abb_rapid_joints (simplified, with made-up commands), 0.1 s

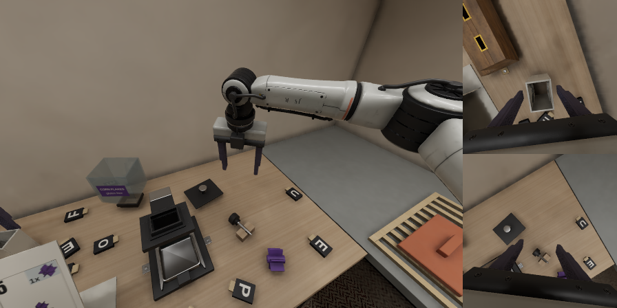R joints 99 23 -95 79 -91 89 -100, 564 -122 198, 16 -7 -99, -41 -91 0, 87. L joints 100 58 -124 55 -71 73 -98, 511 554 79, 0 1 -100, 100 0 0, 88. Torso joints 376. Base. Camera 156 -16 560, 79 -15 -59, -19 -98 0
T_ROB_R: MoveAbsJ [99.4,22.8,-94.8,79.3,-91.1,88.8,-99.6], v10, fine, tool0;
T_ROB_R: g_MoveTo 86.6;
T_ROB_L: MoveAbsJ [100.0,58.0,-124.1,54.8,-70.6,72.6,-97.8], v10, fine, tool0;
T_ROB_L: g_MoveTo 88.0;
Set_torso [376.4];
Set_base [0.0,0.0,0.0];

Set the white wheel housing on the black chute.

T_ROB_L: MoveAbsJ [98.3,57.6,-123.8,54.3,-70.3,71.2,-98.1], v80, fine, tool0;
Set_base [-0.1,0.0,0.0];
